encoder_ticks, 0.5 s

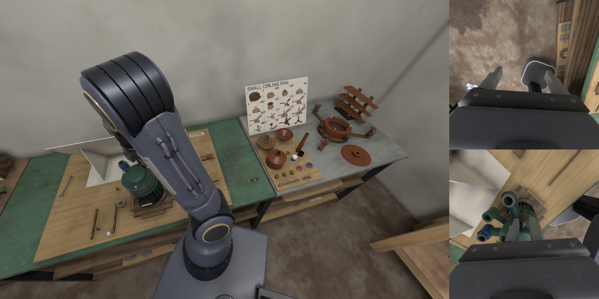R joints -33 22 -64 110 2 50 76, 379 -359 231, 0 0 -100, -97 26 0, 21. L joints -34 32 -77 86 16 73 -26, 436 400 324, -1 -1 -100, 26 -96 1, 92. Torso joints 565. Base. Head -76 52. Camera -9 -73 792, 14 -60 -78, -97 -24 0
1673,2297,1325,3300,2075,2620,2917,21,1667,2411,1171,3029,2233,2884,1757,92,565,0,0,2048,1179,2635

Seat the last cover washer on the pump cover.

1720,2171,1313,3358,1948,2605,2644,27,1668,2412,1172,3028,2234,2884,1757,92,565,0,0,2048,1179,2635
